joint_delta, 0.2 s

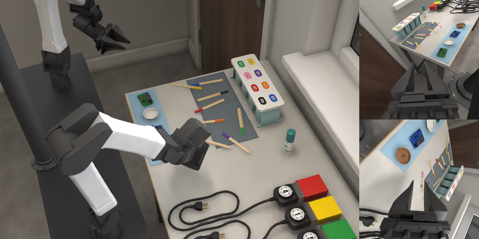R joints 12 -9 146 9 64 70, 326 -129 98, 40 53 -74, 61 45 65, 27. L joints -50 9 143 44 25 60, 303 325 128, 61 -68 -41, -78 -60 -18, 27. Camera 79 -955 1171, 20 63 -75, 94 -35 -5

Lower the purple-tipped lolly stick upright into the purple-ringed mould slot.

R524555412558540369500
